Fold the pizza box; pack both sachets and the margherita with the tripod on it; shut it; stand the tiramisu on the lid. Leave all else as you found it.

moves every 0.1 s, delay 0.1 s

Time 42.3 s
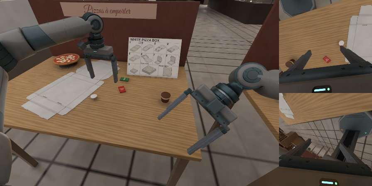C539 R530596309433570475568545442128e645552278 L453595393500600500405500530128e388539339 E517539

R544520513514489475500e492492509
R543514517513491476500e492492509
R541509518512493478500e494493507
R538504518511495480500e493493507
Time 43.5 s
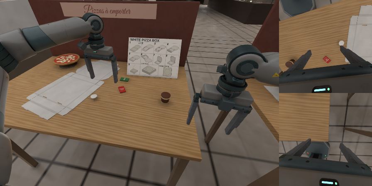C539 R566604324498600499595501470128e640545283 L453595393500600500405500530128e388540339 E517539

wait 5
R500499498
hold
hold
hold
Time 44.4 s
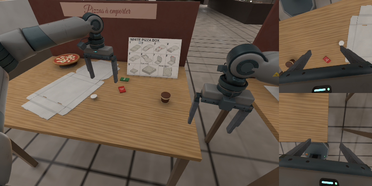C539 R567604325500600500595500470128e640545283 L453595393500600500405500530128e388539339 E517539

R520506502501498501485 L520504487500501499494
R540513505501496502469 L540509476500501499487
R555519507501495504500 L555513468500502499500
R558521507501495504487 L558513466499502499494e526503515
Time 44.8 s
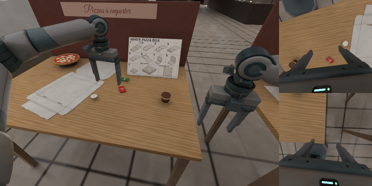C539 R576607326498600501596502473097e645547278 L462597388501600500405501531115e391540340 E517539

R554523507502495504500 L556514466499502498500e528502515
R547523507502495503500 L554515466499502498493e530502515
R531517504 L554515466499502498500e532504515
R515508502 L555515467499502498494e537506516
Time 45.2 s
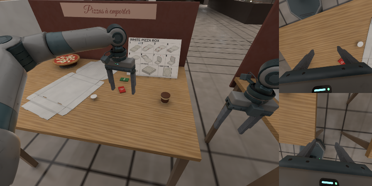C539 R594615329493600502597507479084e653555265 L482603376502600499406502533102e399541345 E517539

L555514467499502497500e538506515
L555514467499502497494e540505514
L554514466499502497500
L554515467499502498494
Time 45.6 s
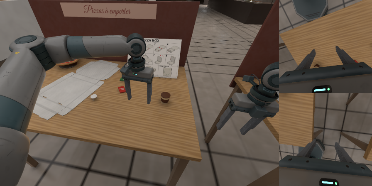C539 R596617330493600502598507479084e654556262 L502609364505600498407505535090e413542351 E517539

L552518468499502498500
L547519472500502498500
L531514480
L514506491
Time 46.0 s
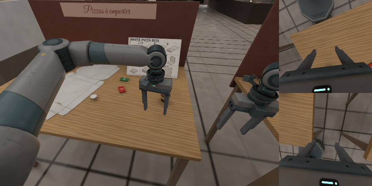C539 R596617330493600502598507479084e654556262 L521615353506600497408507537084e430545355 E517539

hold
hold
hold
hold
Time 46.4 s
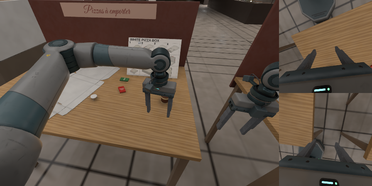C539 R596616330493600502598507479084e654556262 L523616352507600498408507538084e433547355 E517539

hold
L498499499
R498499500
L498498499
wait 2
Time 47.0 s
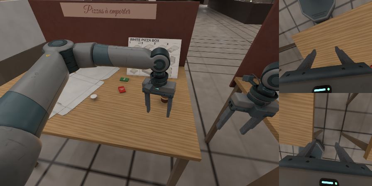C539 R596617330493600502598507479084e654556263 L522616352507600497408507538084e433547355 E517539

hold
hold
B500503500
B500507499
B501512499
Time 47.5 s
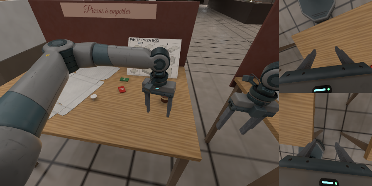C539 R595617330493600502598507479084e654556263 L522616352507600498408507538084e432546355 E517539

R498498500500500500500 B501518499
R498498500 B501523498
B501528497
B502533497
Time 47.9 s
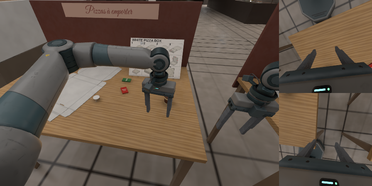C539 R595617330493600502598508479084e653556263 L522616352507600498408507538084e432546355 E517539

B502537497
B502541497
B502545497
B502550496
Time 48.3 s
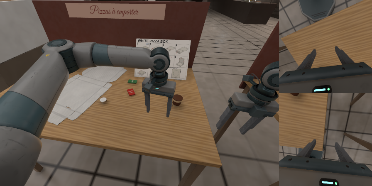C539 R595616330493600502598508479084e654556263 L522616352507600498408507538084e432546355 E517539

B503554495
B503557495
B503559495
B503562495
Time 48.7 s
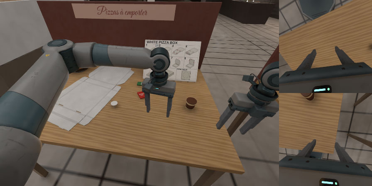C539 R596616330493600502598508479084e654556263 L522616352507600498408507538084e432547355 E517539

B503565495
B503568495
B503570494
B504571494
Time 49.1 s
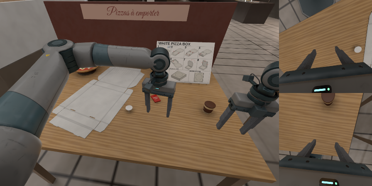C539 R596616330493600502598508479084e654556263 L522616352507600498408507538084e432546355 E517539

B504572494
B504573494
B504574494
B504574494
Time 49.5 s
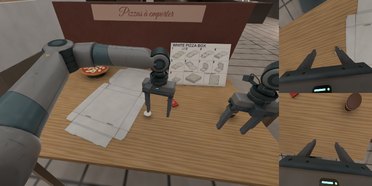C539 R596616330493600502598508479084e654556263 L522616352507600497408507538084e432546355 E517539

B504573494
B503572494
B503571494
B504570494
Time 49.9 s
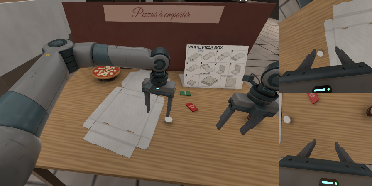C539 R596616330493600502598507479084e654556262 L523616352507600497408508538084e433546355 E517539

B504569494
B503567494
B503564495
B503561495
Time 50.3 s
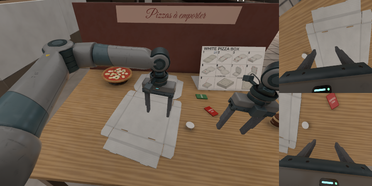C539 R596616330493600502598507479084e654556262 L523616352507600497408508538084e433546355 E517539

B503558495
B502555495
B502551496
B502547496
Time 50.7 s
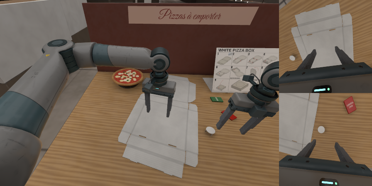C539 R596616330493600502598507479084e654556262 L523616352507600497408508538084e433546355 E517539

B503543497
B502539497
B502535497
B501530497
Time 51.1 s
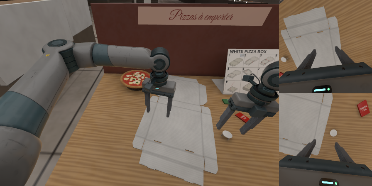C539 R596616330493600502598507479084e654556262 L523616352507600497408508538084e433546355 E517539

L500499498 B501525498
B501520499
B501515499
B501509499
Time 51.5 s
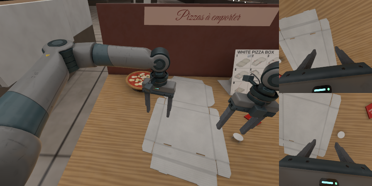C539 R596616330493600502598507479084e655556263 L523616352507600497408508538084e433546355 E517539

B500504499
hold
L501499498500500500500
hold
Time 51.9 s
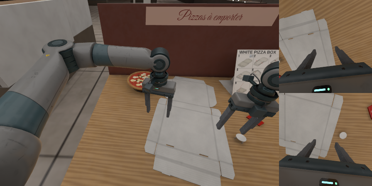C539 R596616330493600502598507479084e654556262 L522616352507600497408508538084e433547355 E517539

L499499500
hold
hold
L499499499
